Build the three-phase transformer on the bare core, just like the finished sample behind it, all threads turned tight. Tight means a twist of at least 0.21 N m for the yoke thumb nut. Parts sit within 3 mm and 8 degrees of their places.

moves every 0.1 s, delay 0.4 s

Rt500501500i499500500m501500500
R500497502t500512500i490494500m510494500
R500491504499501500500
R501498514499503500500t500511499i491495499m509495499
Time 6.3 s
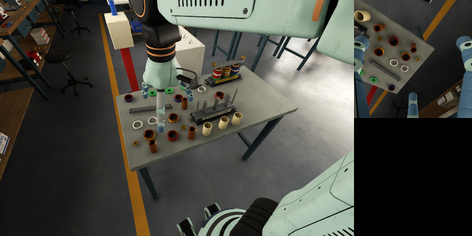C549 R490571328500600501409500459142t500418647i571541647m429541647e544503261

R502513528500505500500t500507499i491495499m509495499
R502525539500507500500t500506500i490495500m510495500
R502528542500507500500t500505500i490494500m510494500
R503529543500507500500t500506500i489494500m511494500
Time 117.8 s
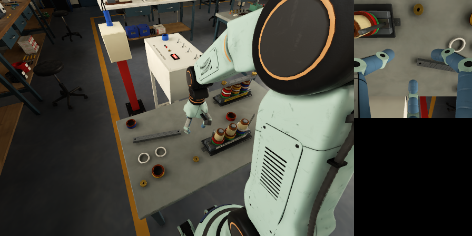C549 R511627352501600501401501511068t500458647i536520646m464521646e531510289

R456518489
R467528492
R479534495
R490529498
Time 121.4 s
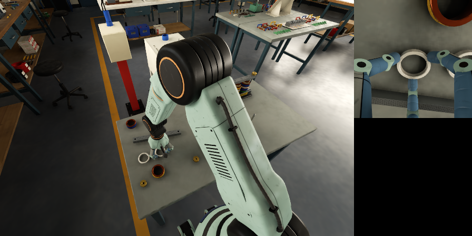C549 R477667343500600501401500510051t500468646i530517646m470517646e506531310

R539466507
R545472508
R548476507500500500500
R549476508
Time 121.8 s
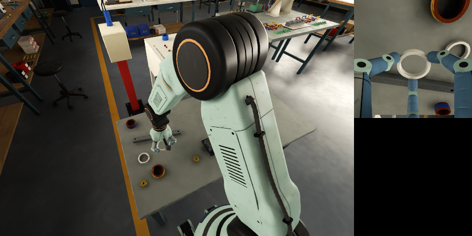C549 R484649344500600501401500510051t500468646i530517646m470517646e517518300

R548477508
R547478508
R547478508
R547477508
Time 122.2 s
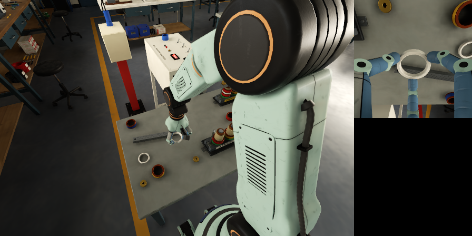C549 R501638347500600501401500510051t500468646i530517646m470517646e527513294

R548477508
R549479508
R548489508
R543502508
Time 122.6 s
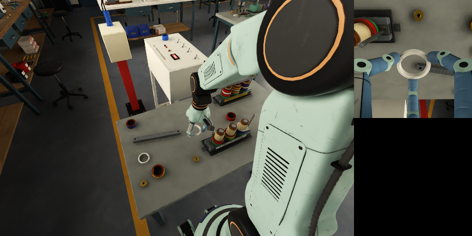C549 R524627350499600501401499510051t500468646i530517646m470517646e537508285

R529520506
R515532503
R506531501500500500500
R501521500
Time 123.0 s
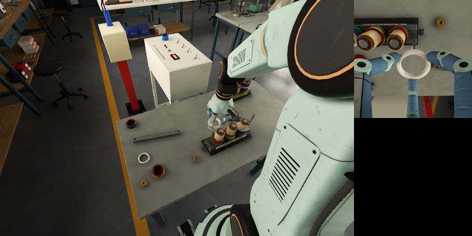C549 R545620354500600501401500510051t500468646i530517646m470517646e541507285

R500511500
Ri484492495m516492495
hold
hold
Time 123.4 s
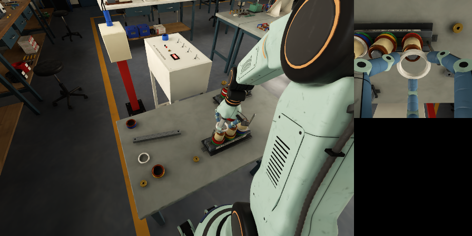C549 R551632355499600500401499510051t500468646i530517646m470517646e543510293

R501508500
R501516500
R501519500500500499500
R501519500
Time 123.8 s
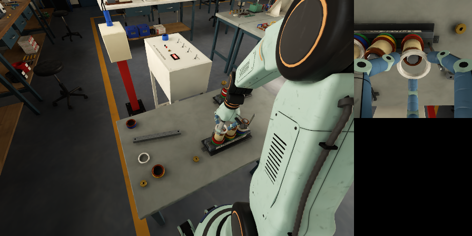C549 R551633355500600501401500510051t500468646i530517646m470517646e543511294

R500521500
R500524500
R500520500
R500515500
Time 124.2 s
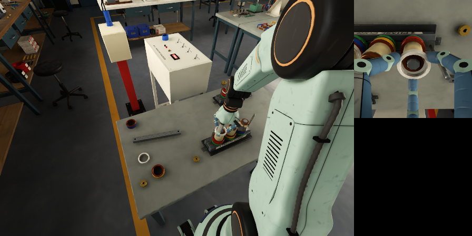C549 R552640355500600500401500510051t500468646i529517646m470517646e543513299

R500508500
hold
hold
R500501500t500509497i488493496m513494496
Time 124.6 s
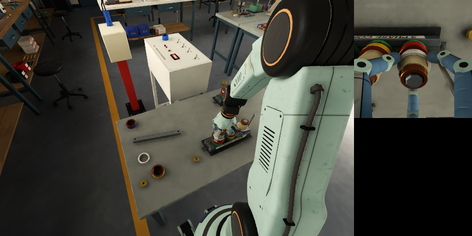C549 R552649355500600500401500510051t500468646i529517646m470517646e544517305

R500500500t500503499i496498499m504498499
R500493500t500499500i501501500m499500500
R500483500t500497500i503502500m497501500
R500469500t500495500i504502500m496502500
R500458500t500491500i506503500m494504500
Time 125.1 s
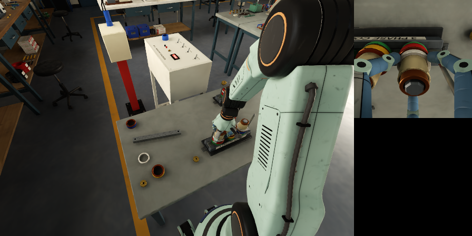C549 R552650355500600501401500510051t500468646i530517646m470517646e544517306

R499450500i504502500m496503500
R497450500t500496500
R485460497
R470472494
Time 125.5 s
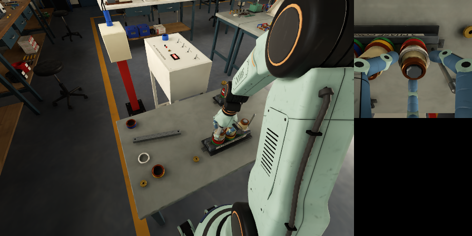C549 R552638355500600501401500510061t500463646i534520646m466519646e543512297

R458492491
R452507490
R451514490499500501500
R450515489
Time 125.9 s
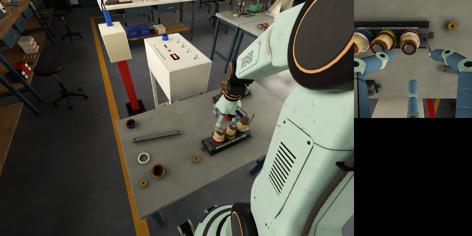C549 R545620354501600501401501510067t500458646i536521646m464521646e541507284

R450516489
R449516489
R451515489
R451515489
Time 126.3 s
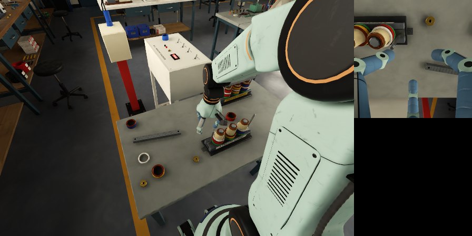C549 R524624349501600500401501510067t500459646i536521646m464521646e536507284

R450516489
R450516489
R451515490500500500500
R451515489
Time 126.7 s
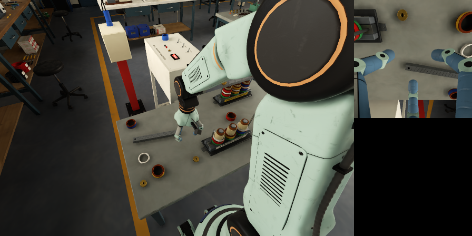C549 R502631344501600500401501510067t500459646i536521646m464521646e530510288

R450515489
R451515489
R454515490
R458513491
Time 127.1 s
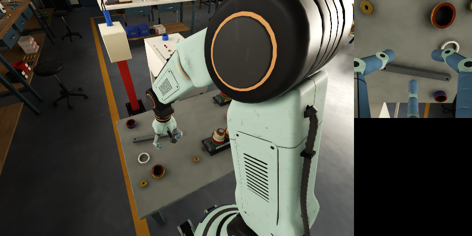C549 R481637340501600500401501510067t500459646i536521646m464521646e519514293

R468510493
R480506496
R491503498
hold
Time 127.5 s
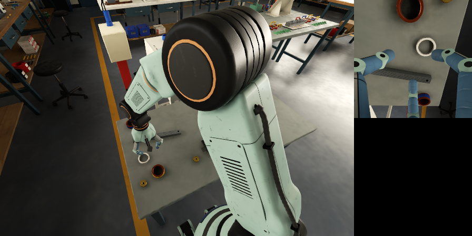C549 R461643335501600500401501510067t500459646i536521646m464521646e507521296

R500500500
hold
R500501501
R501507501
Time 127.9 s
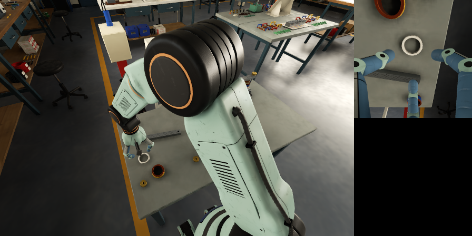C549 R455645334501600500401501510067t500459646i536521646m464521646e504523296

R502515502
R502528501
R501537501
R501538500
R501534500500500501500
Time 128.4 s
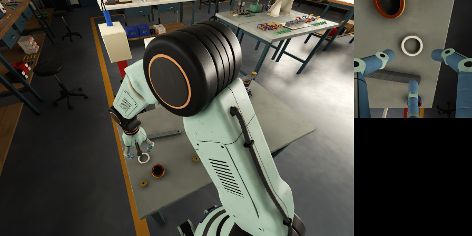C549 R455648335500600500401500510067t500459646i536521646m464521646e502524298

R501526500
R500516500
R500508500
hold
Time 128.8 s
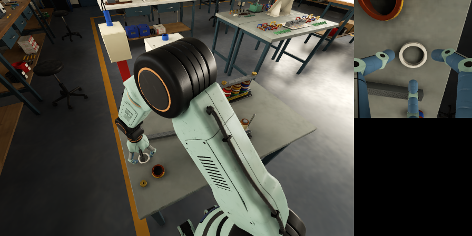C549 R456664335500600500401500510067t500459646i536521646m464521646e496533304

hold
R500500499t500505500i495497500m504497500
R500500498t500511500i490494500m510494500
Rt500511500i490494500
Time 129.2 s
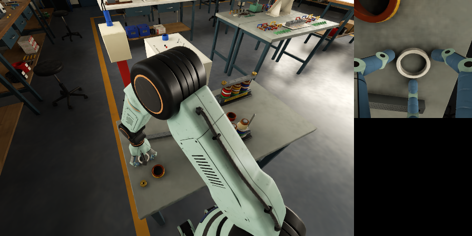C549 R456668335500600500401500510067t500459646i536521646m464521646e495535305

Rt500510500i491495500m509494500
Rt500501499i496498499m504498499
Rt500506497i490494496m510494496
Rt500511495i484490493m516491493
R500499500t500512496m516491494
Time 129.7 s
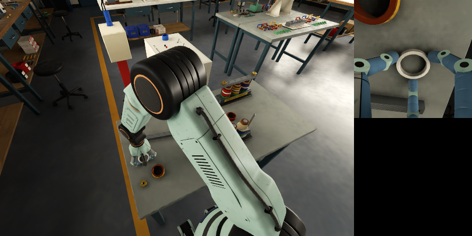C549 R456668334500600500401500510053t500467647i530517647m469518647e495535305

R500491501i485492494m515492495
R501481502
R505468503
R511457503
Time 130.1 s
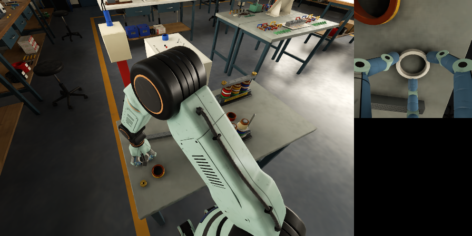C549 R456668334500600500401500510051t500467646i529516646m470517646e495535305

R521455505
R531459508
R541468511
R547476513
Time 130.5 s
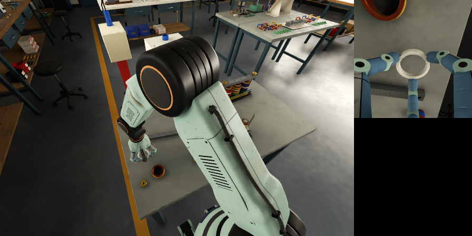C549 R458655335499600500401499510051t500467646i529516646m470517646e502527301

R551481513
R551484513
R551486513
R552486514
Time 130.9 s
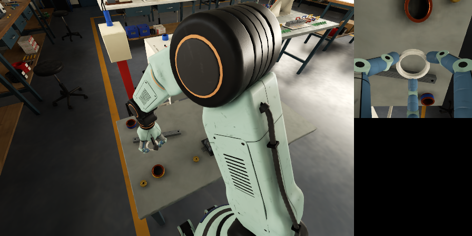C549 R475641340499600500401499510051t500467646i529516646m470517646e516516295

R551486513
R552485513
R553485514
R553486514
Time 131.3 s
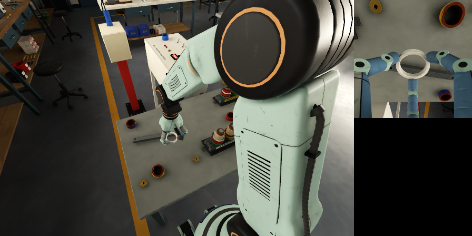C549 R497634345499600500401499510051t500467646i529516646m471517646e527511291

R551486514
R552486514
R553485514
R552486514
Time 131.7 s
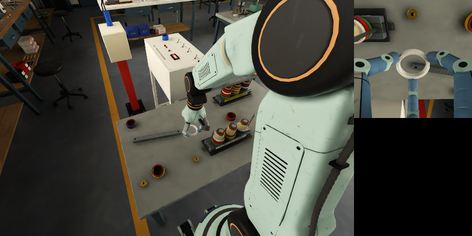C549 R520628351499600500401499510051t500467646i529516646m471517646e535509287

R552486514
R551488514500500500500
R550497513
R545510511
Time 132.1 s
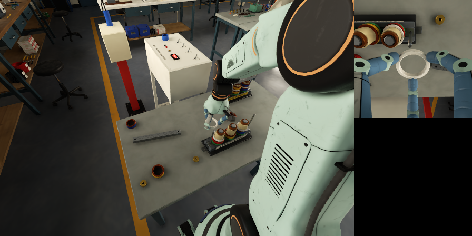C549 R543621356500600500401500510051t500467646i529516646m471517646e541508287

R530525508
R516535505
R505532501
R501521500501500499500
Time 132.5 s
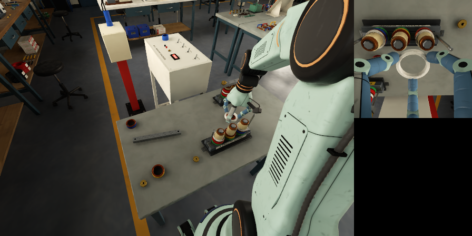C549 R564620361499600499401499510051t500467646i529516646m470517646e546510293

R500511500
hold
R499500500
hold
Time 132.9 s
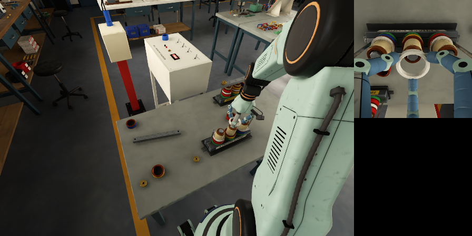C549 R568633363499600500400500510051t500467646i529516646m470517646e549514300

R500501500
R500508500
R500516499
R500518500
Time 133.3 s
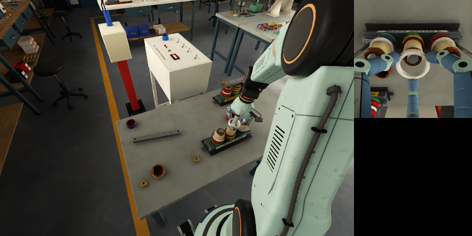C549 R568633363500600500400500510051t500467646i529516646m471517646e549514301

R500518500
R500522500
R500524499
R500521500
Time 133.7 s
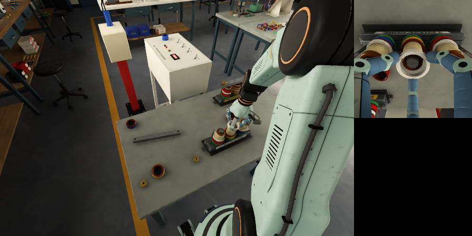C549 R568639363500600500400500510051t500467646i529516646m470517646e550516304

R500514500i484493495
R500507500
hold
R500500500
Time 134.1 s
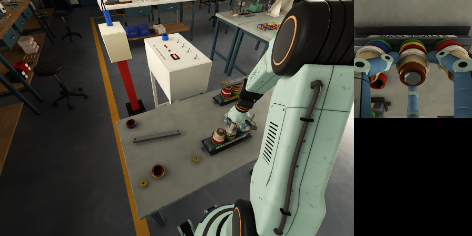C549 R568648362500600500400500510051t500467646i529516646m470517646e552520310

hold
Rt500508497i488494496m511494496
R500501500t500503499i496498499m504498499
R500500500t500499500i501501500m499501500
R500492500t500497500i503502500m498502500
R500482500t500495500i504502500m496502500
R499468500t500492500i507504500m494504500
R495457502m495503500
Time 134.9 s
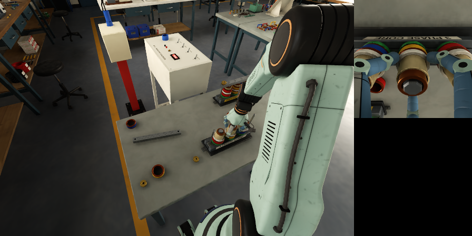C549 R568650363500600500400500510052t500467646i529517646m470517646e552521311

R481460504t500496501
R466470506t500499501i501501501
R454485509
R448499510
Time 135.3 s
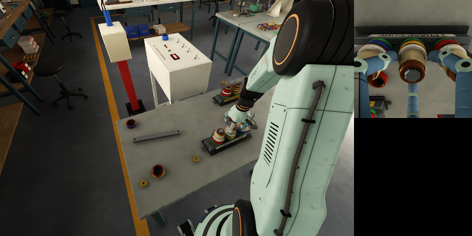C549 R568640363500600500401500510064t500460646i534520646m465520646e550516303

R446507510m500500501
R446507510
R447507510i500500499
R446507510
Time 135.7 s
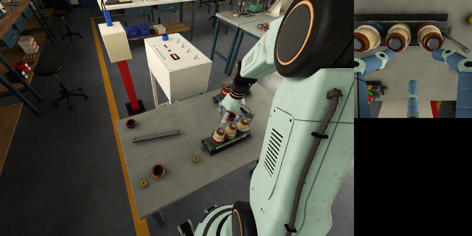C549 R552629366500600500401500510069t500458647i537522647m463521646e543513300

R447507510
R446507510500500500500
R447507510
R446507509
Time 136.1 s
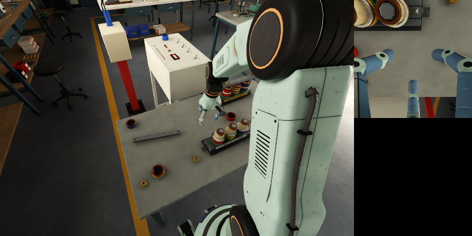C549 R529632370500600500401500510069t500458647i536521647m463521647e535517304

R446507510
R447507510
R446507510
R447507509
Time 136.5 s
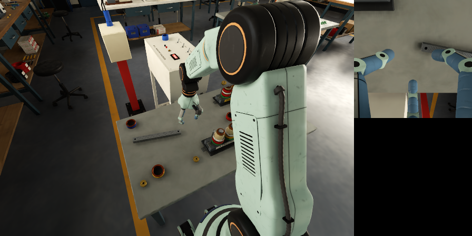C549 R505635374501600500401501510069t500458647i536521646m463521647e525522310

R448507509
R447507510
R448507510
R448507509
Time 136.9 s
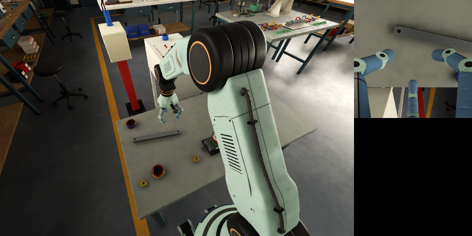C549 R482638379501600500401501510069t500458647i536521646m463521647e514531315

R446507509
R447507510
R451507509
R455506509
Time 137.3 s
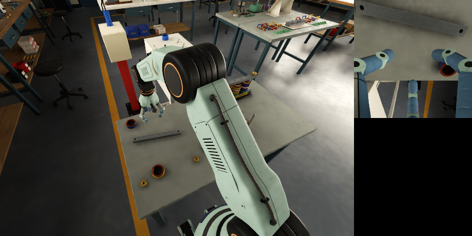C549 R459641383501600500401501510069t500458647i536521646m463521647e502544320

R465504507500499501500
R479503504
R489501502
hold
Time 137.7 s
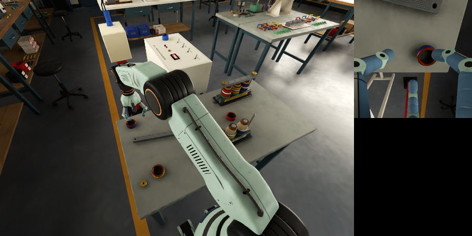C549 R436643387501600500401501510069t500458647i536521646m463521647e489565324

R500500501
hold
R501501501
R502506501
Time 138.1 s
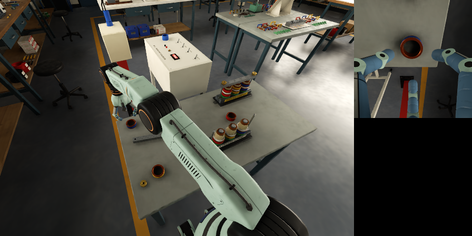C549 R428645389500600500400500510069t500458647i536521646m463521647e485576325

R503514502
R502525502
R501533501
R500535501501501500500
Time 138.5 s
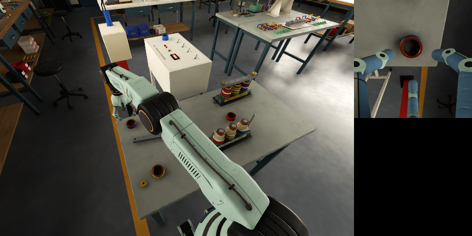C549 R428645389500600500400500510069t500458647i536521646m463521647e486576325

R500531500
R500524499
R500516500
hold
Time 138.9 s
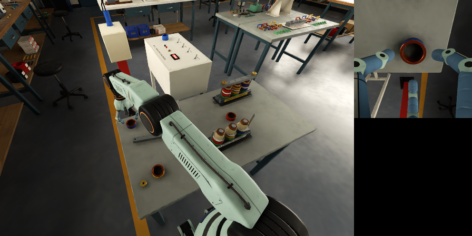C549 R429657390500600500400500510069t500458647i536521646m463521647e485581326

R500502500
hold
hold
Rt500506500i495497500m506497500
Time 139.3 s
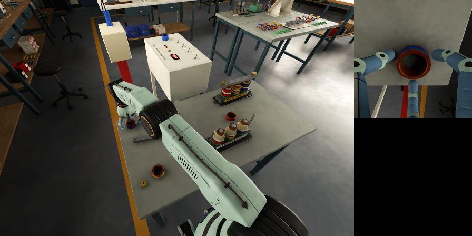C549 R429665390500600500401500511069t500458647i536521646m463521647e485584326

R500500499t500512500i490494500m511494500
Rt500512500m511494500
Rt500501499i497498500m503498499
Rt500504498i495497498m506497497
Rt500509497i488493496m512493495
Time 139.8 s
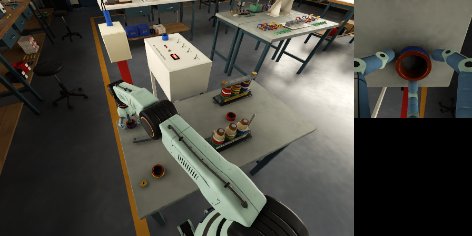C549 R429666390500600501401500511064t500460647i535520646m465520647e485584326

Rt500514496i485491494m516491494
R500498500t500513496
R500491500
R504483501i486491495
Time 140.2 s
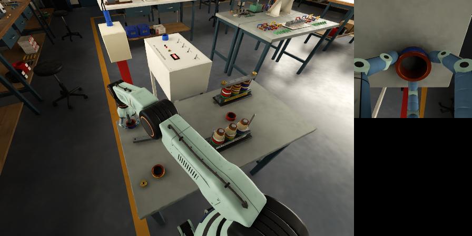C549 R429666389500600500401500510054t500465646i530518646m470517646e485584326

R517479499
R532477497i486490495
R544480495
R550485494
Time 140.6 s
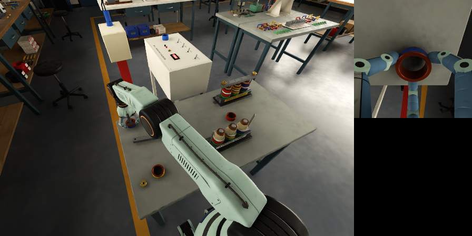C549 R430663390500600501401500510052t500466646i530518646m471517646e486581326

R552488493
R552489493
R552489494
R553488494
